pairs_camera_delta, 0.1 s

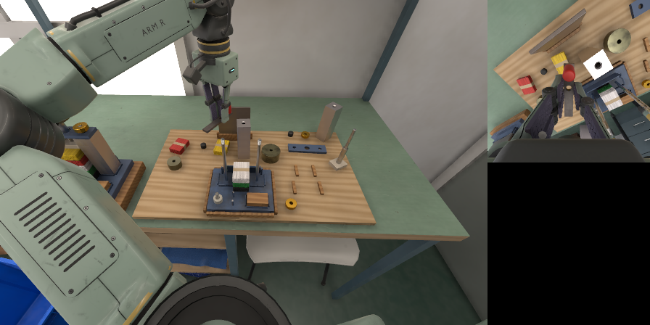R -60 -125 522, 0 68 73, 82 42 -39, 15. Base. Head -17 47. Camera 454, 0 -68 -73

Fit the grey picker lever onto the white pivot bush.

position x=-28 y=+24 z=-21 rotation rx=-0.5 ry=-13.1 rz=-13.9 grip=-15 | base forward=+0 left=+0 turn_left=+0.0
